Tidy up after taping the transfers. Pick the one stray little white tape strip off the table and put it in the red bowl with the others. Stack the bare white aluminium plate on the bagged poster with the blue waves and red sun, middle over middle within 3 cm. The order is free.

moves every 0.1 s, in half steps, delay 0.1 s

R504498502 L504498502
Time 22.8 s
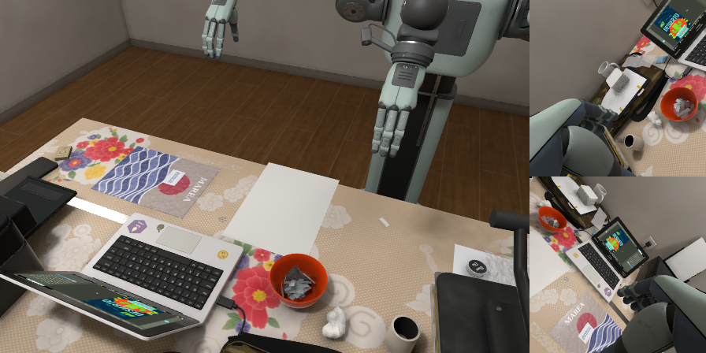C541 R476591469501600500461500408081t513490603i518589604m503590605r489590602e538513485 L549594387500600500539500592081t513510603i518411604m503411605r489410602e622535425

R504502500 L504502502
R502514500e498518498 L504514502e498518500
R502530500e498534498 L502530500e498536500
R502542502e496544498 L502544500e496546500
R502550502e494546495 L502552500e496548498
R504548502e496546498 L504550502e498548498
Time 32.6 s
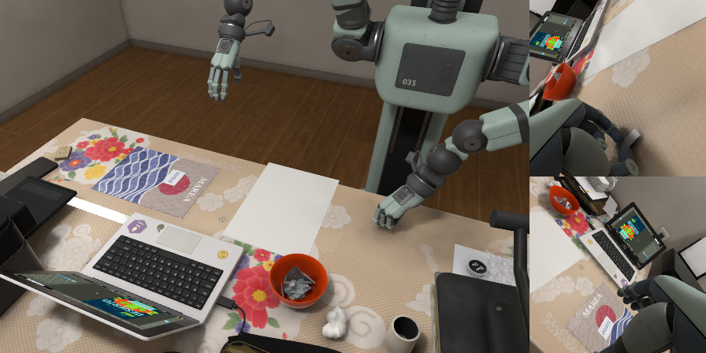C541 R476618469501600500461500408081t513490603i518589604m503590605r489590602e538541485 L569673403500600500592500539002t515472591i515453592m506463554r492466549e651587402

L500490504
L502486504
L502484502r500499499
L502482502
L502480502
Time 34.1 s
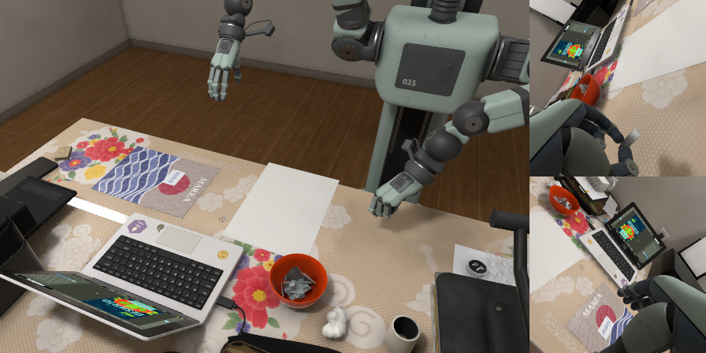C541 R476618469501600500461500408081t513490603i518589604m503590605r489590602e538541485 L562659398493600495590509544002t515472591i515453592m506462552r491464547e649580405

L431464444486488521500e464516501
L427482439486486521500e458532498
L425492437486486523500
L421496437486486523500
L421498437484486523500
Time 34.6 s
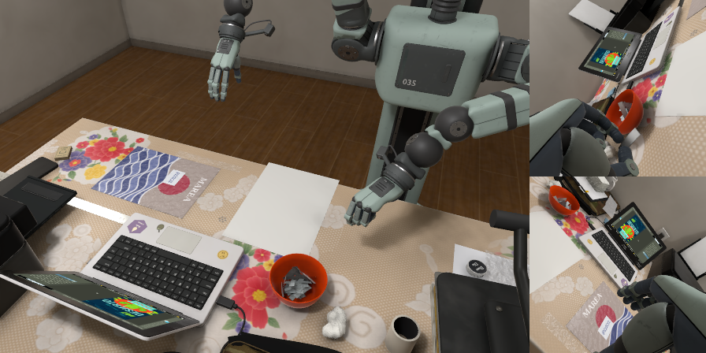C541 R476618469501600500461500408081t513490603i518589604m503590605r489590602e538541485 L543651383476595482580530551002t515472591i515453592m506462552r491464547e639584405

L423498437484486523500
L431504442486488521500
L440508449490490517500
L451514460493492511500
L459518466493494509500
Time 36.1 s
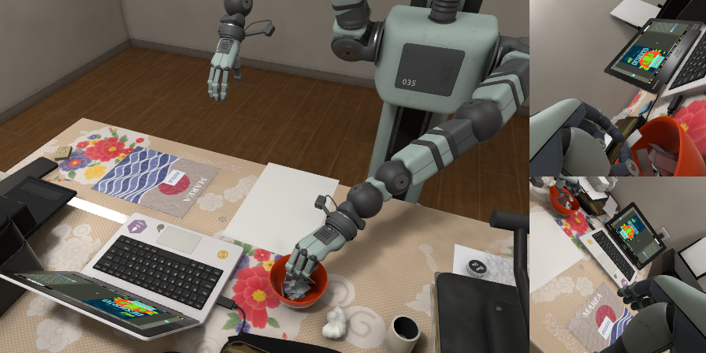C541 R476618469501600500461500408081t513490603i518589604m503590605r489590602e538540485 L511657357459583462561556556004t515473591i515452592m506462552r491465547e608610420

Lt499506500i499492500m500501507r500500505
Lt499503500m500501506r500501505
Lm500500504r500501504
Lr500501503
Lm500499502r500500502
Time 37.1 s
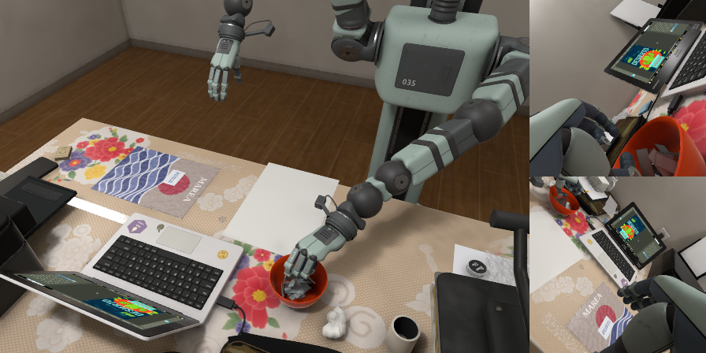C541 R476618469501600500461500408081t513490603i518589604m503590605r489590602e538540485 L511657357459583462561556556013t514479591i514443592m506463562r491466555e608610419

hold
hold
hold
hold
hold
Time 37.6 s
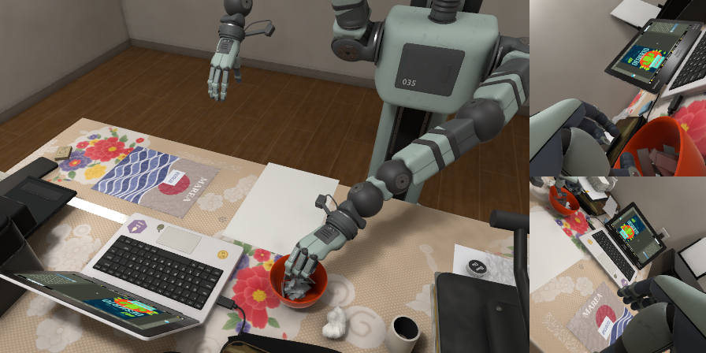C541 R476618469501600500461500408081t513490603i518589604m503590605r489590602e538540485 L512656357459583462561556556013t514479591i514443592m506463562r491466555e608610419

hold
hold
hold
hold
R504502502500504496500t500502501i500498501m500497500r500497500 L504490504502500498500
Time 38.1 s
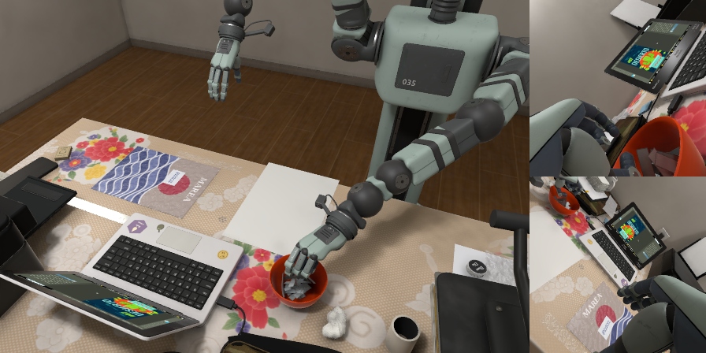C541 R476618469501600500461500408081t513490603i518589604m503590605r489590602e538540485 L512657357459583462561556556013t514479591i514443592m506463562r491466555e608610419

R504506502501508492500t500506501i500494501m500494500r500494500 L503478508504502496500
R506514505503514484500t500509501i500491501m500491500r500491500 L502466522507502493500
R507522507504518476500t500511500i500490500m500489500r500490500 L501462540511502489500
R509528509504522472500t500511500i500490500m500489500r500489500 L498472566514502483500
R509530511506524472500t500511500i500490500m500489500r500489500 L498486588516502481500e495464506
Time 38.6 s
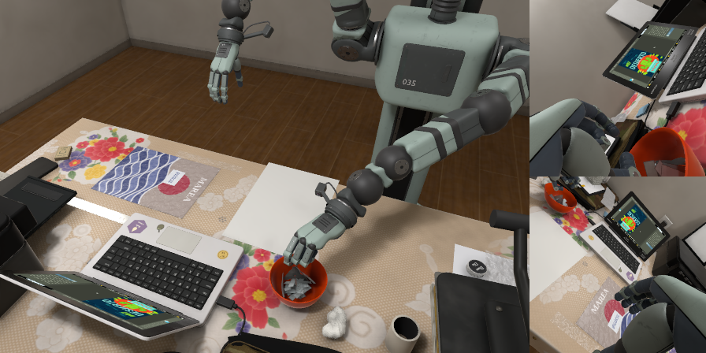C541 R477621470512599501453507412069t513499605i518580605m503581605r490581602e536541485 L511651362463587467565550558013t514479591i514443592m506463562r491466555e609603418

R507528511506524472500t500511500i500489500m500489500r500489500 L497504600516502481500
R509528509506524472500t500511500i500489500m500489500r500489500 L497518600516502483500
R509530509506526472500t500511500i500489500m500488500r500489500 L495534602514502483500
R509530509505526470500t500510500i500489500m500489500r500489500 L495544598513502485500
R509530509505524470500t500508500i500495500m500495500r500495500 L496546592513502487500
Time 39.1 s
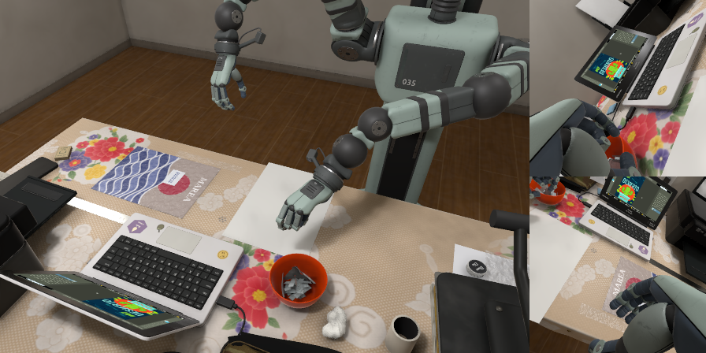C541 R480629472538593501439526425036t513515604i518563605m503563605r490564602e529544485 L510654387477595480572530562013t514479591i514443592m506463562r491466555e606596421

R509530509504524472500t500503500i500496500m500496500r500496500 L499544586511502487500
R509530511506524472500i500499500m500499500 L500534566509502491500
R509526511506522474500t500504499i500495499m500497499 L500522544505502494500
R505516506504514482500t500501500i500499500m500499500 L502508520502500496500
R504504502501506494500t500503500i500498500m500499500
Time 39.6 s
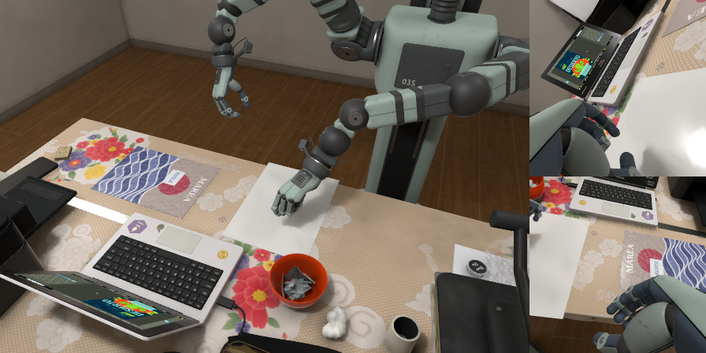C541 R482637474560580495434546441022t513522604i518556605m503556605r490557602e521548488 L509664406486598489576518563013t514479591i514443592m506463562r491466555e601599427

R504498500t500500501i500501500
Ri500501500
Rt500499500
hold
L500500500
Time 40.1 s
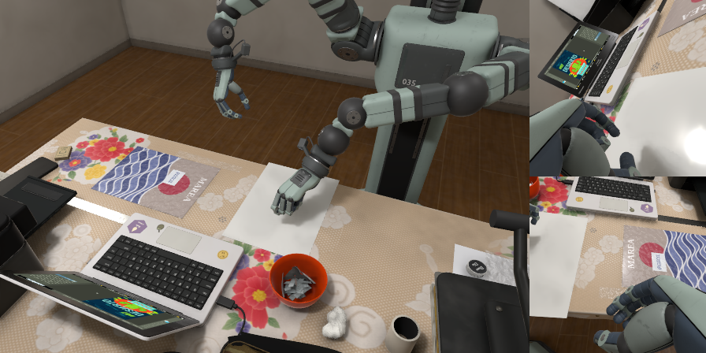C541 R482637474562578493433548443020t513523605i518555605m503555605r490556602e520548488 L510665407487599489576517563013t514479591i514443592m506463562r491466555e600599427

R504498502
L502498500
hold
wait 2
Lt504498501i500497501
Lt521488502i499485507m499499514r500501506
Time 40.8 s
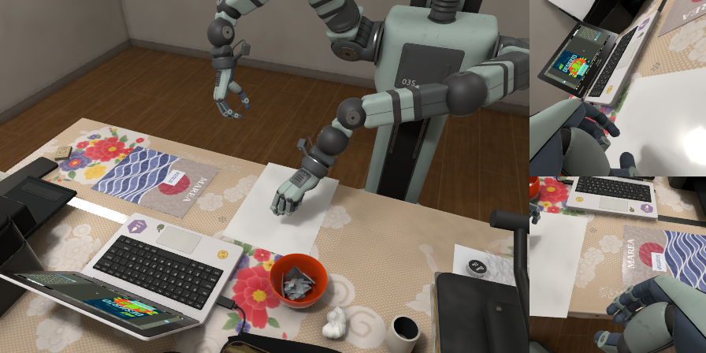C541 R482637475562578493433548443020t513523605i518556605m503555605r490556602e520548488 L509665406487599489576517563013t514479591i514443592m506463562r491466555e600599428

Lt537472496i501464506m498478537r499493528
Lt538458484i503446491m497434538r496458545
Lt521451473i506457487m499416514r494421527
Lt499457471i507476487m500428486r495419498
Lt490473482i506491493
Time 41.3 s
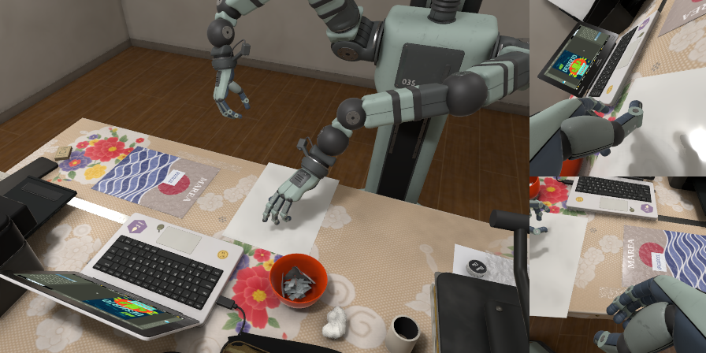C541 R482637475562578493433548443020t513523605i518556605m503555605r490556602e520548488 L509665406487599489576517563029t558440580i516391591m503407607r488431602e600599428

Lt490487491i504494495m501488489
Li502496496r500494494
R504500502500502498500 L502506498t497498500m500499499r500498498
R504504502501504494500 L499520490i500498498
R506512505503510488500 L493536483i500498497e491546507
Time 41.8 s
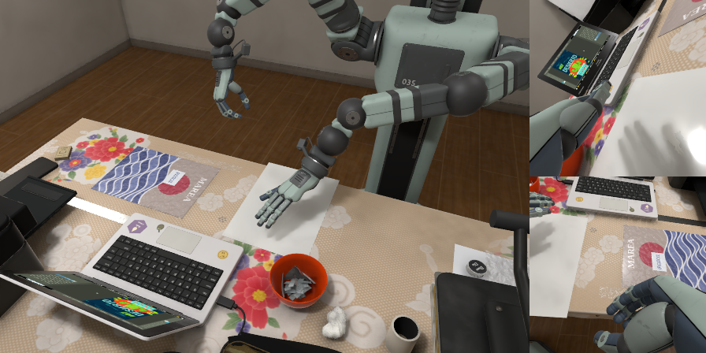C541 R483637475562578493433548443020t513523605i518556605m503555605r490556602e520548488 L509665406487599489576517563024t548413561i522381583m504372586r485379582e600599428

R507520509504516480500 L488552477500500502500t499500501i500498497e495576508
R509526511504522476500 L492556477e499584508
R509528511506524474500 L499550484500500500500e501572510
R511530511506524472500 L503536494t501500500e499550512
R511530511505524470500 L504524498e499532510
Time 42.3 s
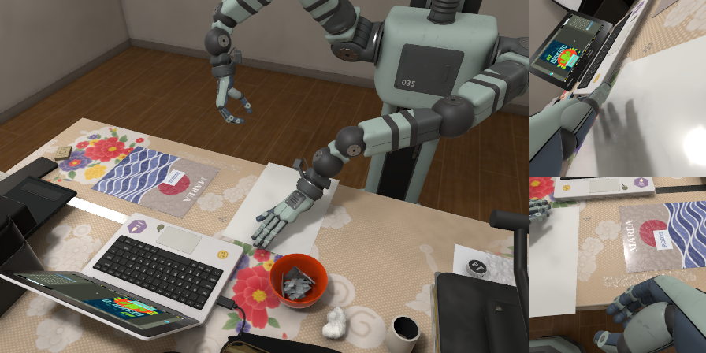C541 R484643476573566485435562455020t513523605i518556605m503555605r490556602e514552491 L506678401487599489576517563024t547413562i522381584m503371586r485378582e600615429

R511532511505524470500 L505512506i500499498m500499499e504520502
R509532511506524472500 L511508517i501499499m500500499e506510495
R509532511506524472500 L517506532i501500499m501500500e511504487
R511530511506522472500 L526504550t499500500m501502502e518508481
R513530509504522472500 L529502561i501503502m501503503
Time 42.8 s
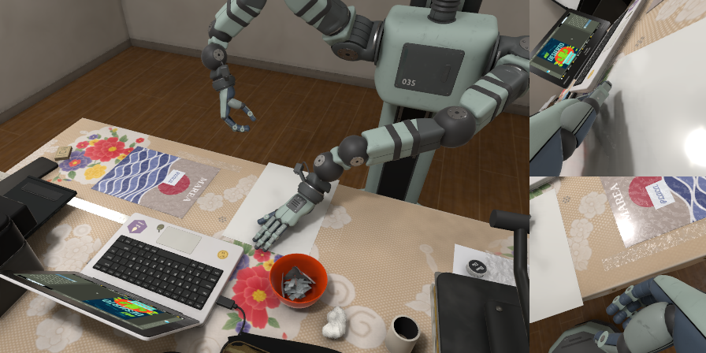C541 R487651478584546471446580472020t513523605i518556605m503555605r490556602e504559498 L508681403485598488575519563027t548413562i522378580m503369583r485377581e602620427

R511532507504524474500 L529502563i501503502m501503503r500501502
R512534505506526472500 L529504563i501501499m501503503
R512536499506524472500 L530504565i501500498m501502501
R512538495506524472500 L527504557i501500498m501503502r500500499
R514538495504524472500 L520504544i501500497m502502501r500501500
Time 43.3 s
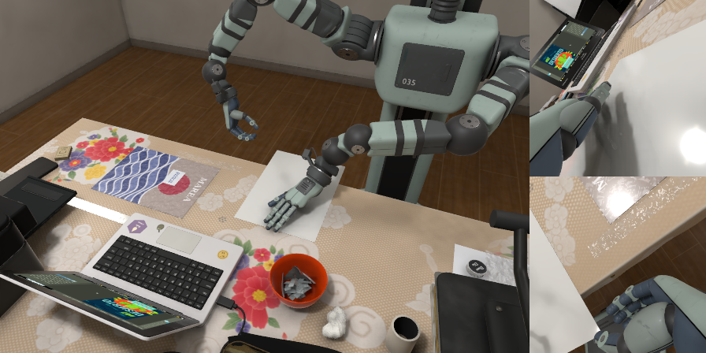C541 R489659479585526454464592486020t513523605i518556605m503555605r490556602e496567505 L514680418485598488575519563025t547413562i522380582m503370585r485378582e607622423

R514538495505526470500 L514504527m502503502
R512538495506524472500 L509504515i501501498m502502500
R514538495506524472500 Lm501504502r500500501
R514536495506522474500 Li500500499m501504502r500500501
R512528495504518478500
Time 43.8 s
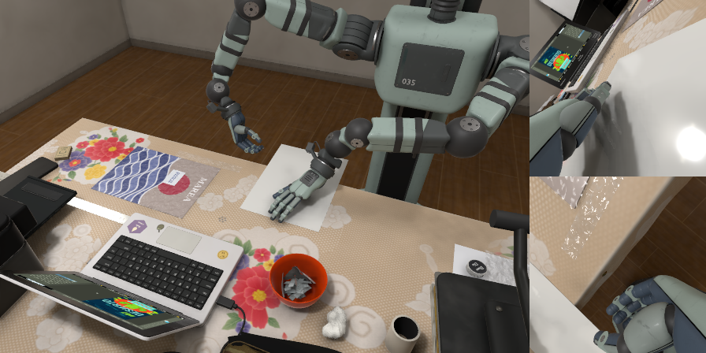C541 R492669477577507437488599497020t513523605i518556605m503555605r490556602e490579514 L517681424486598488575518563026t547413562i523380579m504370582r485378581e607624423

R508520497503514486500 Lm500504504r500502502
R506510499501508492500e495518506 Li499500503
Lm500504505
Li499501503m500504505
Li500501501m500504506
